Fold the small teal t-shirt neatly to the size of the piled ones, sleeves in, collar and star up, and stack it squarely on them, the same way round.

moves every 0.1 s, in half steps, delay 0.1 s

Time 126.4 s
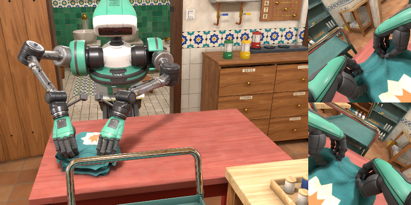C521 R429643498522597504522499402003t516544619i520559623m504565624r487566622l472566610e365567583 L456643498478598505524500597029t516473623i521431625m504429625r487431622l472430609e520594590

Rt499486504i501506502m500502501r500502499l500503500 Lt502477492i499513496m500508498r500503500l500503500
Ri500504501m500500501r500501500l500502500 L500500500498500500500i500509498m500507499r500504500l500504500
Ri500502501 Lt501489496i500510497m500506499r500505500l500505500
R500500502498500502500t499496501m499499501r500499500 Lt500490496r500505499l500504500
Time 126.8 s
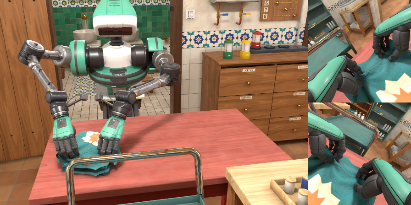C521 R429643498522597503521498402019t515531624i521565625m504565625r487566622l472568609e365566584 L456643498479598503524502597004t517456619i521439624m504436623r487435622l472434609e521594590

Lt500494498i499508498m500504500r500505499l501504500
Rt500497501 Lt499498500i500506499m500502500
Lt499502501i500504499r500503500l500502500
Lt499504502i500503500m500501500r500503500l500502500
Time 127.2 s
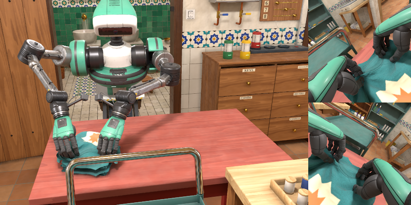C521 R429643498522598502521497402021t515529624i521565626m504564625r487566622l472568609e365566584 L456643498479598503524502597005t517458621i521440624m504437624r487440621l473438609e521594590

Lt498506502i500501500
Lm500500501
Lt499504501l500501500
Rm501501501 Lt499503501i500499500
Lt499503501i500499501
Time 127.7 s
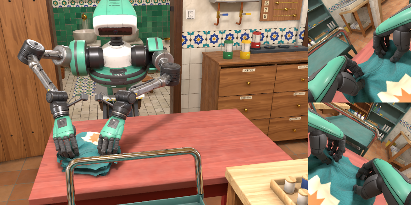C521 R429643498522598502521497402021t515529624i521565626m504565626r487566622l472568609e365566584 L456643498479598503524502597012t516466623i521439625m504438625r487442622l472441609e521594590

Lt499503501m500499500
Rm500501500
Rt499498501 Lr500501500
hold
R502500500t499497500
R502496500502500498500 L500500500498500502500i500499500r500499500l500498500
R500492500504500499500i500501500m499502500r500501500l500501500 Lt499502501r500497500l500496500
R500490500t500497500 L500500502498500500500t500498500i500502500r500501500l500501500
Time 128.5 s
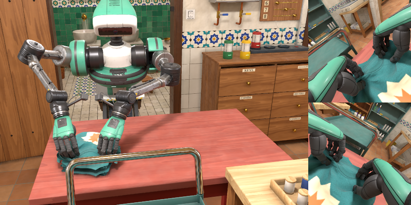C521 R430643498522597503521498402023t515527625i521565626m504565626r487566622l472568609e365566584 L456643498478598502524503597014t516466624i521439625m504437625r487442622l472440609e521594590

R500488498504500501500t500497500i500503500m500503500r500503500l500503500 L500500502498500500500t500491498i500506499m500502500
Rt501499500 Lt501483494i500510497m500505499
R500496500504500501500t501498500i500503500m500503500r500503500l500503500 L500502500498500500500t503475489i499514494m500508497r500502500l500502500
R500500502504500501500t500498500i500503500m500503500r500503500l500503500 L500500500498500500500i499514495r500503500l500502500
